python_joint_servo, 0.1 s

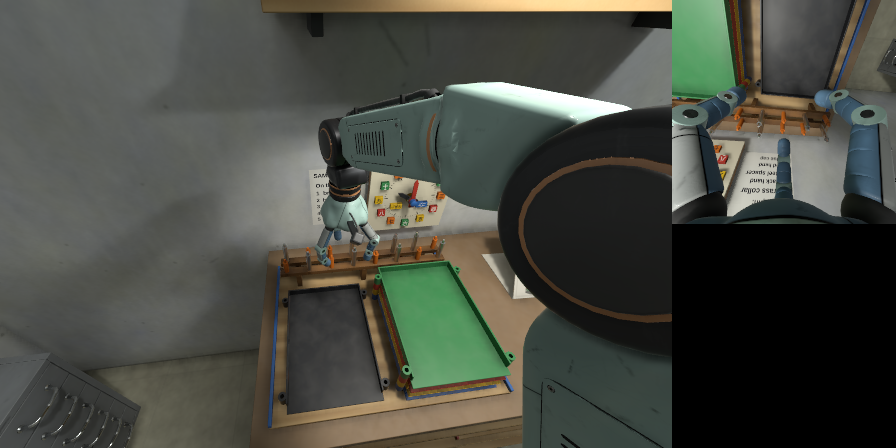R joints -16 12 91 -2 69 -48, 453 131 292, -1 1 -100, 42 91 0, 84, tips 0 -55 147, 41 24 147, -41 24 147. Torso joints 253. Base. Head -8 40. Camera 58 199 710, 75 -10 -65, -13 -99 0
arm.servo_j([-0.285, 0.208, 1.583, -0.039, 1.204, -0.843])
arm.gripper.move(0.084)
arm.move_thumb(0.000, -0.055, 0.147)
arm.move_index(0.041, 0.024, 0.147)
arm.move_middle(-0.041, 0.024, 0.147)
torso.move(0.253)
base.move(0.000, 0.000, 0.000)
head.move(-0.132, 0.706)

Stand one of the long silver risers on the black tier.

arm.servo_j([-0.233, 0.323, 1.470, -0.035, 1.192, -0.774])
arm.gripper.move(0.065)
arm.move_thumb(0.000, -0.047, 0.147)
arm.move_index(0.031, 0.018, 0.147)
arm.move_middle(-0.030, 0.018, 0.147)
